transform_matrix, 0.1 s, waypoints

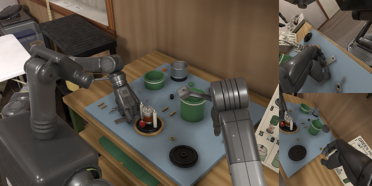R 449 -279 185, 0 1 -100, 88 47 0, 14, tips 15 32 124, 24 61 126, 6 61 125, -10 40 66, -21 39 59. L 404 96 15, 0 0 -100, 24 97 0, 17, tips 17 -25 106, 17 -69 108, 6 -43 74, -10 -40 66, -22 -39 60. Base. Camera -84 -587 745, 52 62 -59, 74 -67 -6
right matrix: -0.474 0.880 -0.002 0.449 0.880 0.474 0.007 -0.279 0.007 0.002 -1.000 0.185; gripper: 0.014; thumb: 0.015 0.032 0.124; index: 0.024 0.061 0.126; middle: 0.006 0.061 0.125; ring: -0.010 0.040 0.066; little: -0.021 0.039 0.059
left matrix: -0.970 0.242 0.000 0.404 0.242 0.970 -0.003 0.096 0.000 -0.003 -1.000 0.015; gripper: 0.017; thumb: 0.017 -0.025 0.106; index: 0.017 -0.069 0.108; middle: 0.006 -0.043 0.074; ring: -0.010 -0.040 0.066; little: -0.022 -0.039 0.060
base: 0.000 0.000 0.000

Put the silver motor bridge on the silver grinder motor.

right matrix: -0.466 0.885 -0.001 0.449 0.885 0.466 0.003 -0.279 0.003 0.000 -1.000 0.184; gripper: 0.015; thumb: 0.015 0.031 0.124; ring: -0.010 0.040 0.067; little: -0.021 0.039 0.060
left matrix: -0.970 0.242 0.000 0.404 0.242 0.970 -0.003 0.096 0.000 -0.003 -1.000 0.012; middle: 0.006 -0.044 0.075; little: -0.021 -0.039 0.060
base: 0.000 0.000 -0.001
